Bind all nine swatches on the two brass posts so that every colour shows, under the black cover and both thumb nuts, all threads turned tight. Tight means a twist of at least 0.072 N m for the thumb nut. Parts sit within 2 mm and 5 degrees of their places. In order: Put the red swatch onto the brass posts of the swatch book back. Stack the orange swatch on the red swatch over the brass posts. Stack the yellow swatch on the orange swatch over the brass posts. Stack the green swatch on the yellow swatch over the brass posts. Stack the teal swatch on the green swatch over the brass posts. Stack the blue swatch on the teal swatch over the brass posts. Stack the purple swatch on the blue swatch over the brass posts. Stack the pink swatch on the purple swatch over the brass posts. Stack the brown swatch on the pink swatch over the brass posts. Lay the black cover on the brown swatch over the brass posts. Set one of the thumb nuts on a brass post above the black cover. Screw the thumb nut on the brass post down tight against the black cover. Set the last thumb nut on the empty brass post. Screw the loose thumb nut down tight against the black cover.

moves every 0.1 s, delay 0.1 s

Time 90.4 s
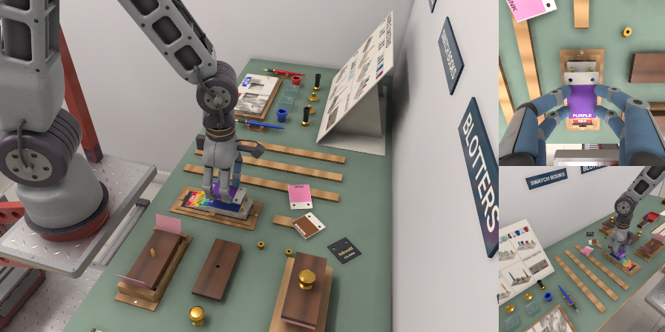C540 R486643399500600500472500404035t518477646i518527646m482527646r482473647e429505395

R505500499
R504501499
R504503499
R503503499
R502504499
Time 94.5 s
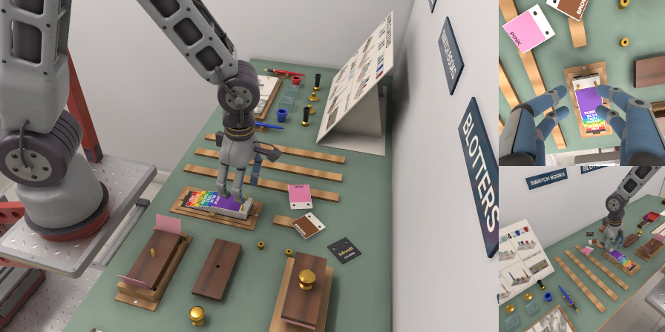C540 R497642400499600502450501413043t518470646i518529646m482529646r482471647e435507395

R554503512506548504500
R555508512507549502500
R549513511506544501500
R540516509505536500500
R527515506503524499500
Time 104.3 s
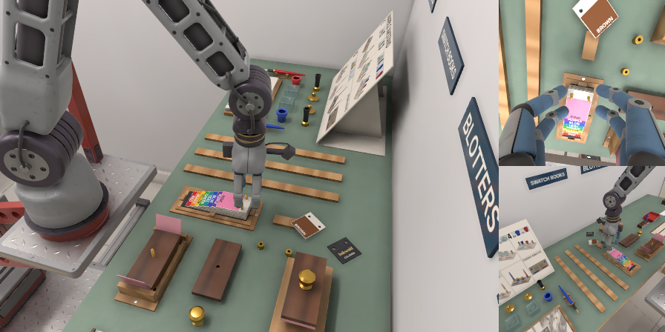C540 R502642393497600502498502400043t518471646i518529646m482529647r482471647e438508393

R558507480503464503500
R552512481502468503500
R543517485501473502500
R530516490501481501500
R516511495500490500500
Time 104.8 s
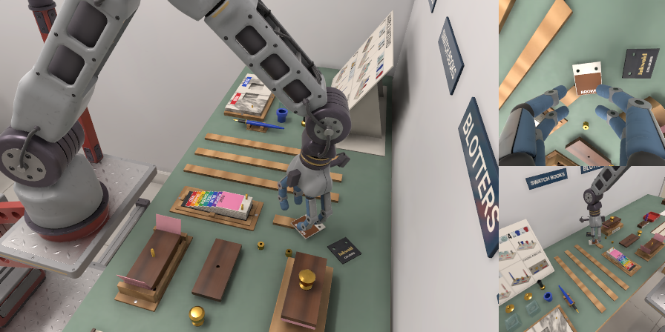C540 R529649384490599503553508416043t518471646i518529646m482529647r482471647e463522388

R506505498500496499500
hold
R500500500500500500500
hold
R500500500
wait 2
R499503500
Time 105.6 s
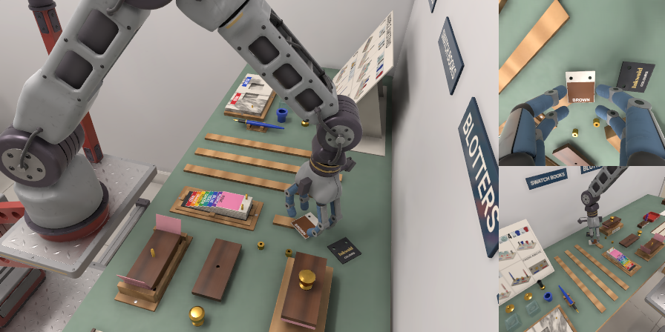C540 R532651383490599503558508419043t518471646i518529646m482529647r482471647e467525388

R499507501
R499511501
R499513501
R499511501
R499506500
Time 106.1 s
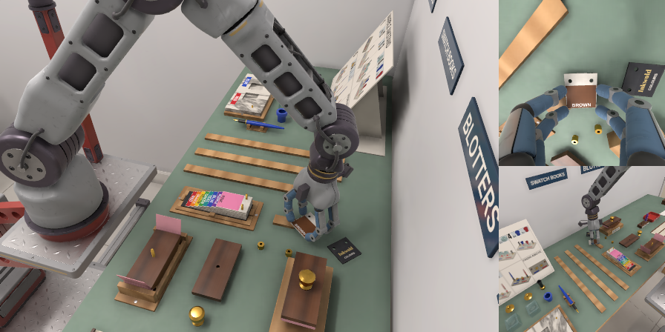C540 R531656383489599503558509419043t518471646i518529646m482529647r482471647e469527388

R500503500
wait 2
Rt500501500i500499500r500501500
Rt500504500i500496500r500505500
hold
Rt500504500i500495500
Rt500505500r500505500
Ri500495500
Rt500505500i500495500
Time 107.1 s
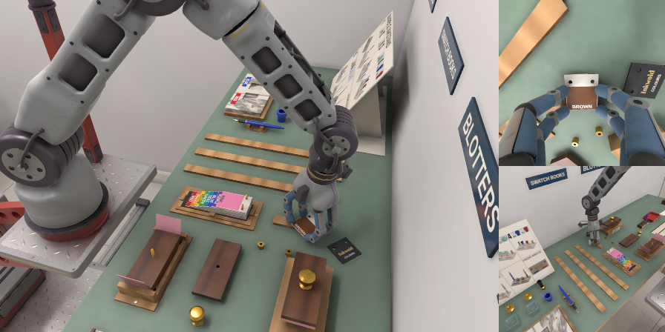C540 R531656383489599503558509419037t518475647i518527647m482530647r482472647e470527388

Rt500505500i500499500r500505500
Rt500505500
Rt500500499r500506500
R500503499499500500500i500499500
Rt500499500r500506500
hold
hold
Rt500499500r500507499
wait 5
Rt500501500i500498500m500498500r500504499
Rt500504499i500492498m500493498r500509497
Rt500508498i500487497m500488497r500514496
Rt500509497i500485495m500486496r500517495
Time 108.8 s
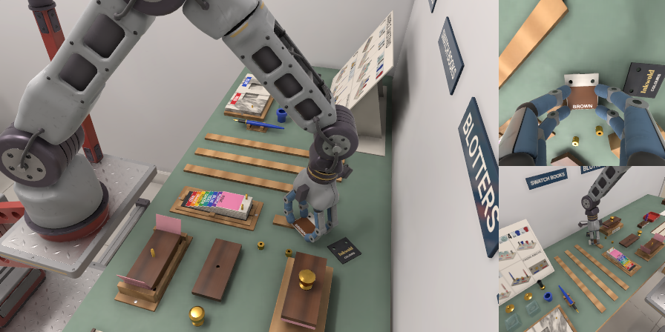C540 R531656383489599503558508419035t518477646i518527647m482527646r482474646e469527388

Ri500485496r500516496
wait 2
R500499500
R498493500
R492479502500504499500
R484467505500510499500
R471466510499517498500
R460473514499523497500
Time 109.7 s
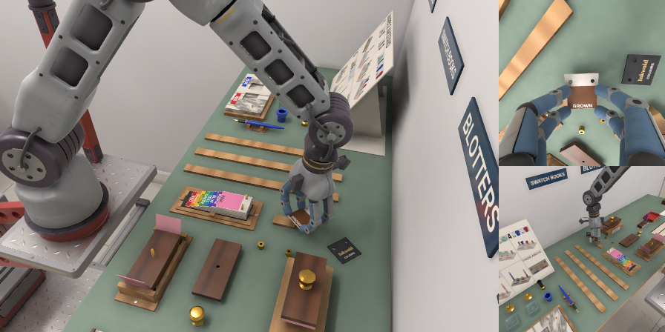C540 R527648384491599503552508415034t518477646i518527647m482527646r482474647e463522388

R451484516498528497500
R447495518498531498500
R446500519498532498500
R448502518498531498500
R456505515498526499500
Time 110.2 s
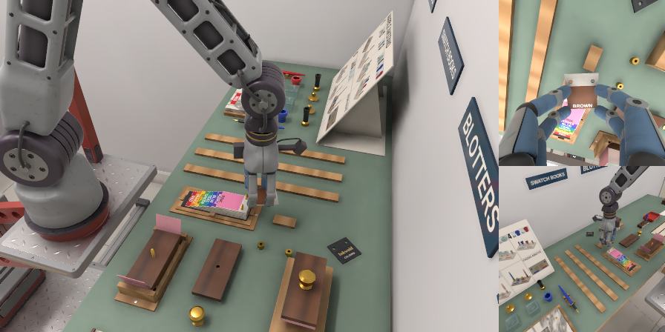C540 R502640394498600502503502400034t518477646i518527647m482527646r482474647e438508393

R467507511498520500500
R480506507499513500500
R490504504500506500500
R496502501500502500500
hold
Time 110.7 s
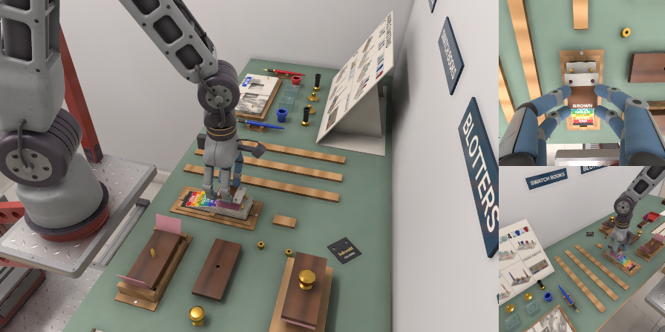C540 R486643399500600500471500404034t518477646i518527647m482527646r482474647e428505395

hold
R501500500
hold
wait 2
R501500500
R503501499
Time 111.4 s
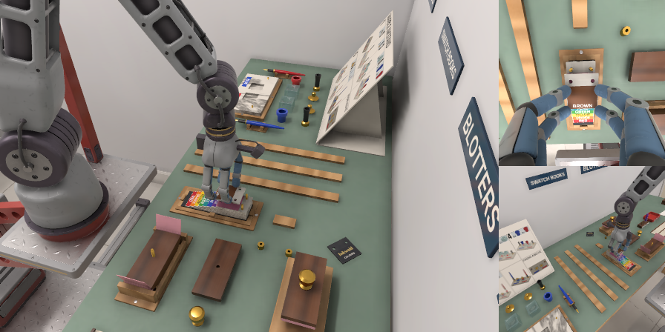C540 R486643399500600499470500405034t518477646i518527647m482527646r482474647e428505395

R505501499
R505501499
R504501499
R504501499
R505501499501500501500
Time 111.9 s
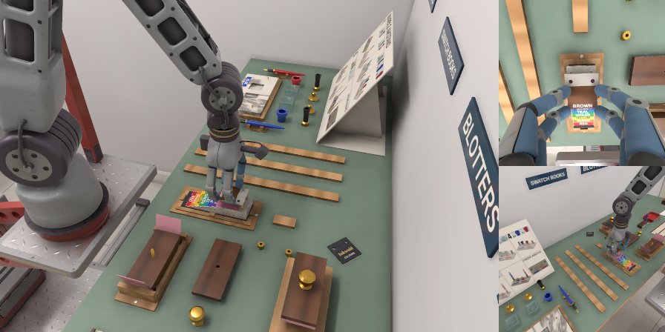C540 R488643398500600499470500405034t518477646i518527647m482527646r482474647e430505395

R505502499
R503503499
R501504499
R500505500
R500505500
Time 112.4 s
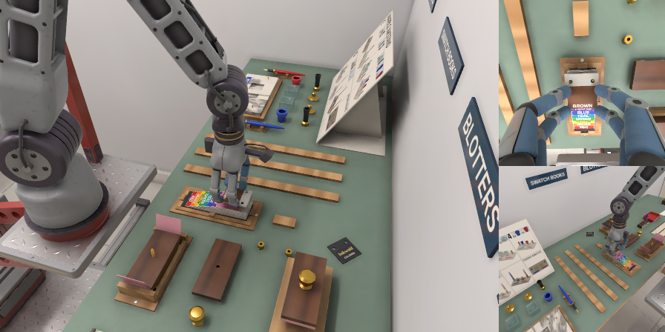C540 R490645398499600500470500405034t518477646i518527647m482527646r482474647e433506395

R500505500
R500505500
R500504500
R500502499
hold
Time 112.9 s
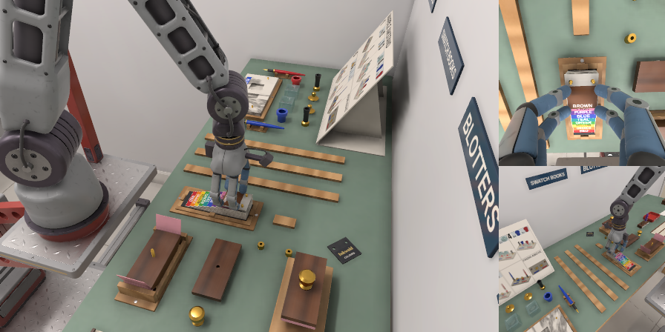C540 R490647398499600500470500405034t518477646i518527647m482527646r482474647e435507395

R500502501
hold
R500502500
hold
R500502500
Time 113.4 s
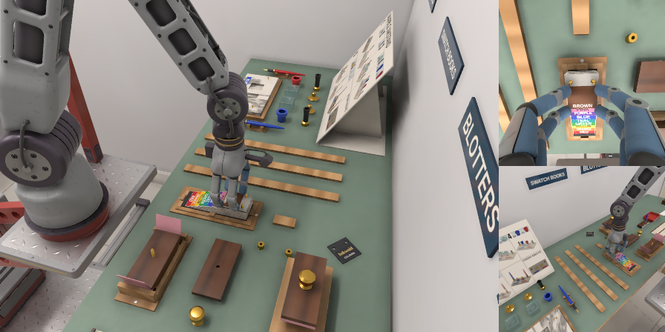C540 R490648398499600500470500405034t518477646i518527647m482528646r482474647e436507395

hold
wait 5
Rt500508498i500486496m500488497r500514496
Rt500502499i500493498m500494499r500507498
Rt500495500i500501499m500501500r500498499
Rt500492501i500504500m500504501r500495500
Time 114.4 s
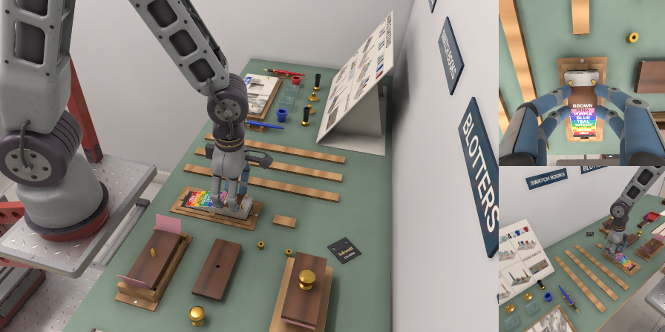C540 R490648398499600500470500405035t518477646i518527647m482527646r482474647e437507395

Rt500492501i500505500r500494500
Rm500503500
Ri500502500r500498500
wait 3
R500499500
R500496500
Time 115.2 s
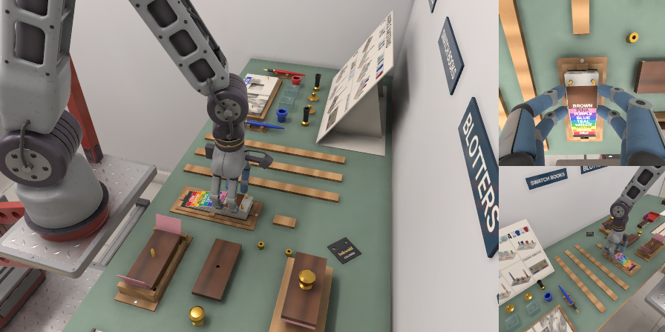C540 R490648398499600500470500405047t518469647i518531647m482531646r482469647e437507395

R503492498500497500500
R509488496500490500500
R518489492500480500500
R529493487499467499500
R538498483499457499500
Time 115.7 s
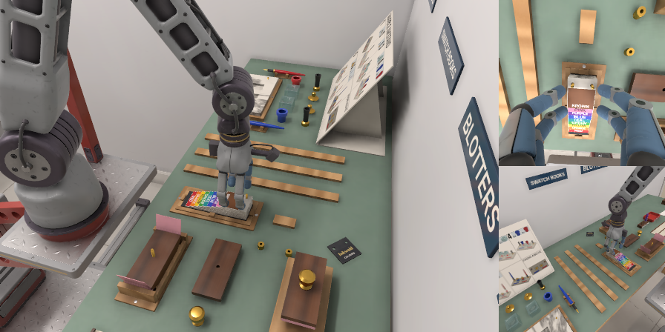C540 R494644396499600500486500401047t518469647i518531647m482531646r482469647e435507394

R543500480500450500500
R546500478500446500500
R547500478500444500500
R548501478499444499500
R548502479499445499500
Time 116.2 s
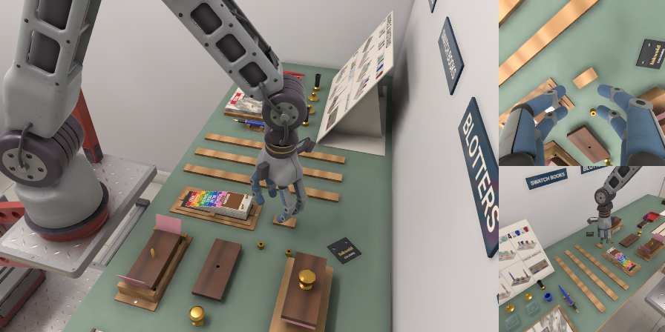C540 R517643385499600500571501430047t518469647i518531647m482531646r482469647e450514390

R547505479500445499500
R546511479500446499500
R542515480500451499500
R534516484499459500500
R524513489499471499500
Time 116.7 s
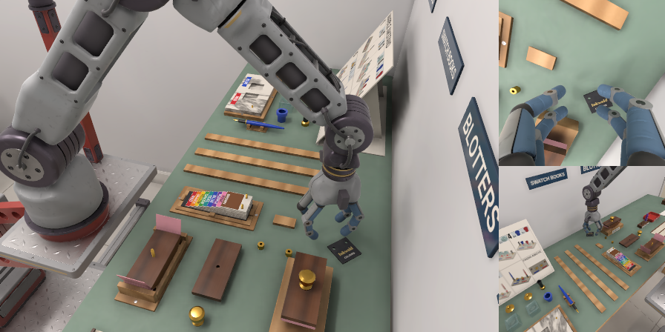C540 R542648373499600501598500521047t518469647i518532647m482531646r482469647e468526384

R513509494500484499500
R506504497500493499500
R502501499500497500500
hold
hold
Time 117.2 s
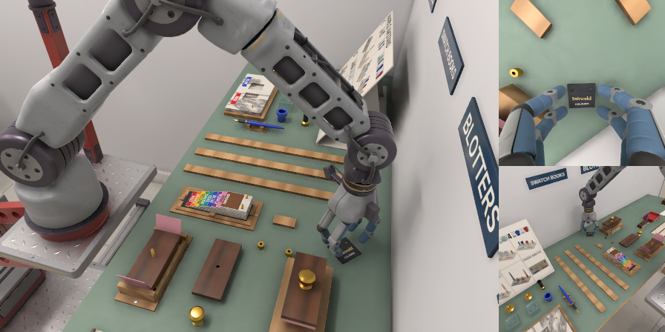C540 R549652370500600500587500550047t518469647i518532647m482531646r482469647e474532382

R500500501
hold
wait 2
R500501500t500501500i500499500
R500502500t500505499i500494499m500494499r500506499
R500504500t500502500i500499500m500499500r500501500
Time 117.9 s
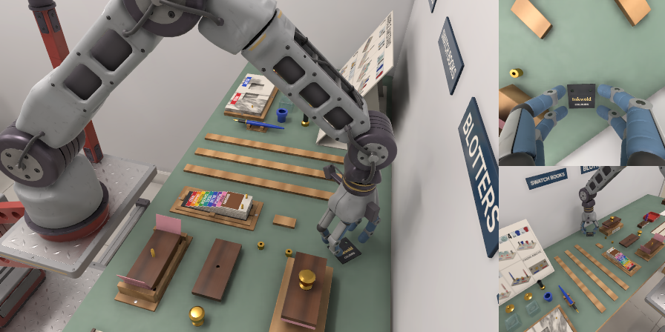C540 R549652370500600500587500550047t518469647i518531647m482531646r482469647e474532382

R500505500t500503500i500497500m500497500r500504500
R500506500t500499500i500501500m500501500r500499500
R500507500m500501500
R500507500i500501500
R500507500
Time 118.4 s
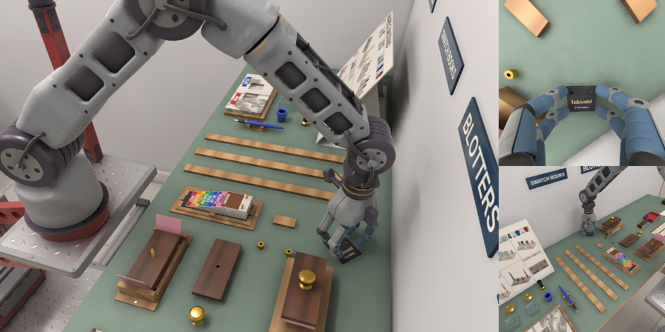C540 R549655370499600500587500550042t518471647i518529646m482529646r482471646e475534382

R500506500500501499500
R500504500
R500502500
hold
Rr500500501
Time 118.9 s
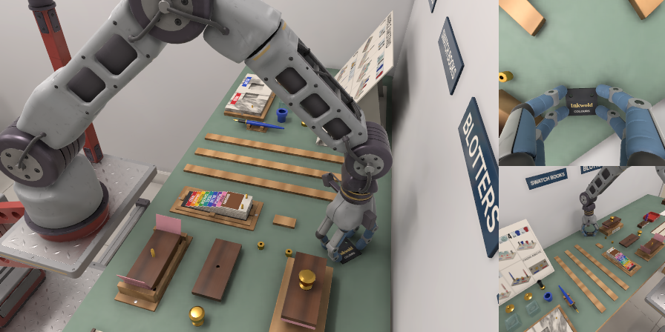C540 R549658370500600500587500549043t518471646i518529646m482529646r482471646e476534382

hold
Rt500501500i500499500m500499500
Rt500505500i500496500m500496500r500504500
hold
Rt500505500i500496500m500496500r500505500
Rt500505500i500495500m500496500
Rt500505500m500501500r500505500
Rt500505500i500500501
Rt500500499r500505500
Rt500503499i500494499m500495499r500503499
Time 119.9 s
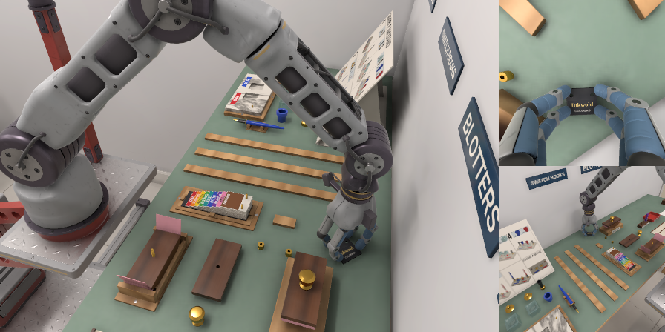C540 R549657370500600500587500549034t518477647i518527647m482528647r482474647e476534382

Rt500506498i500489497m500489498r500508498
Rt500510497i500484495m500484496r500514496
Rr500514496
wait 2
R498499501500502500500
R494493502500506500500
R487478506500515500500
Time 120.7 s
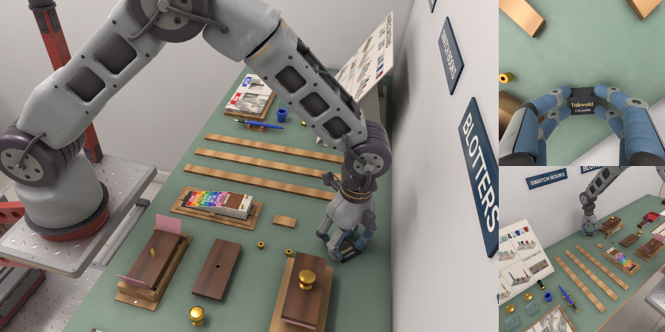C540 R549657370500600500588500547034t518476646i518527647m482528647r482474647e476534382

R478467510500525500500
R469464515500536500500
R463470517501545501500
R459482519501550501500
R458493519501551501500
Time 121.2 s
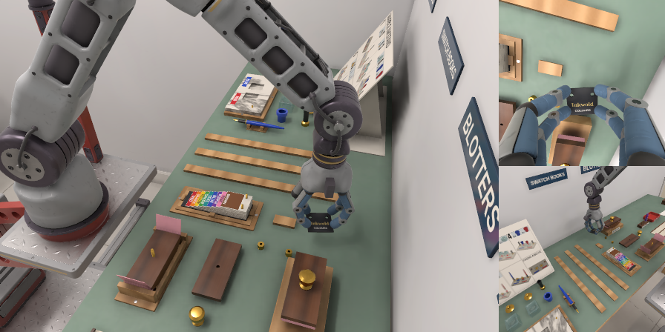C540 R534641377500600500599500486034t518476646i518527647m482528647r482474647e461521386

R458498519501551500500
R458500519500552500500
R458501520500552501500
R458501520501551501500
R458501519501551500500
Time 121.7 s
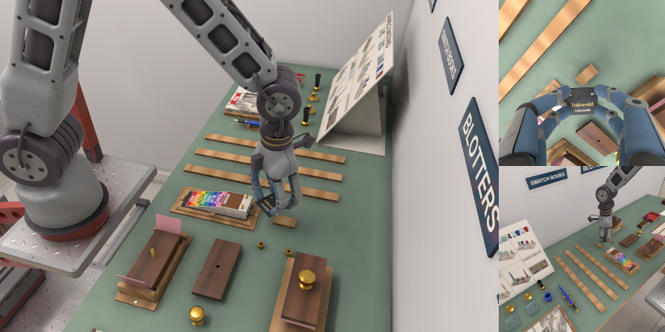C540 R511640388500600499545499411034t518476646i518527647m482528647r482474647e445511391

R461503518501549500500
R467506515501541501500
R474507512501532501500
R484505507500520500500
R493503504500510500500
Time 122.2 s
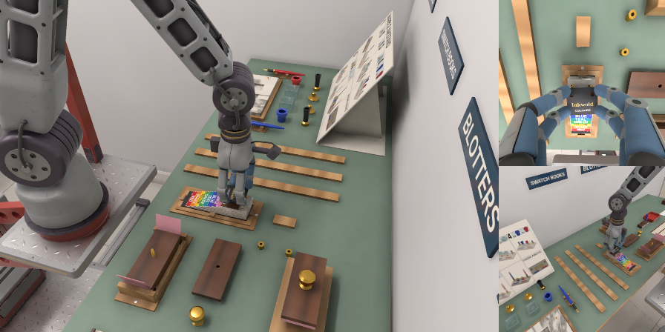C540 R493642397500600500472500404034t518476646i518527647m482528647r482474647e433506394

R498502501
hold
hold
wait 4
R501500500
R503500499
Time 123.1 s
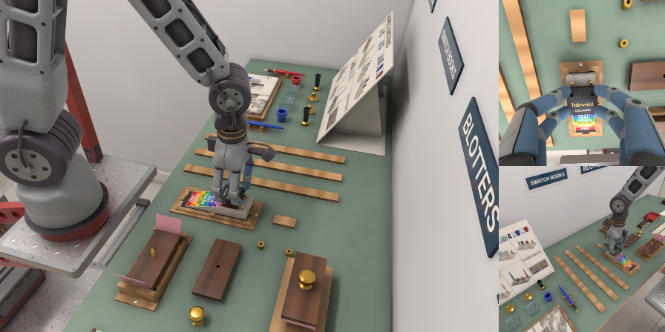C540 R492643397500600500467500406034t518476646i518527647m482528647r482474647e432506395

R504500499
R505500499
R505501499
R504501498
R504501499
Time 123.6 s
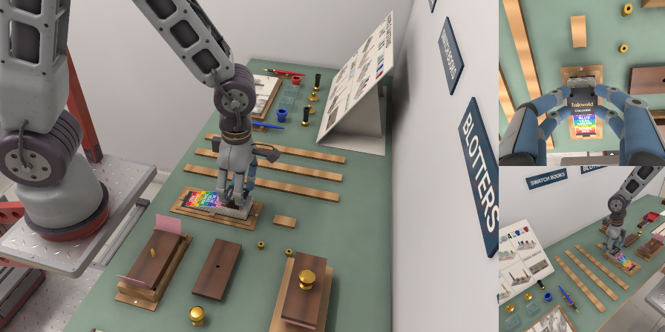C540 R494643397500600500467500406034t518476646i518527647m482528647r482474647e434506395

R504502499
R503503499
R501504500
R500505500
R500505500
